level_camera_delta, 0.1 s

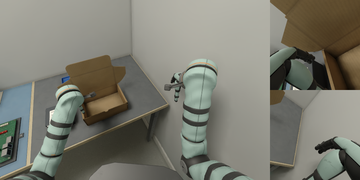R 168 410 334, 0 100 0, 7 0 100, 81, tips 13 -10 103, 18 89 104, 3 90 105. L -287 528 331, 0 100 0, 70 0 -72, 81, tips 13 10 103, 18 -89 104, 3 -90 105. Base. Camera 656, 0 77 63, 100 0 0

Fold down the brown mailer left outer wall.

R500500500500500500500 L497513505501487500500 B500500500
